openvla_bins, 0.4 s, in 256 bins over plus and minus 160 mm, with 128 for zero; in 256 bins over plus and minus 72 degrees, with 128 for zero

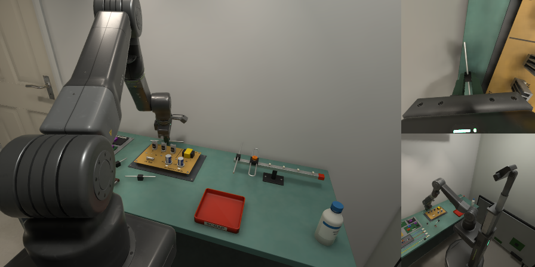R -157 30 1052, -2 68 73, -3 73 -68, 14. Base. Camera 549, 3 -88 -47

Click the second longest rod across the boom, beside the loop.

130 100 96 128 127 128 0 128 128 128
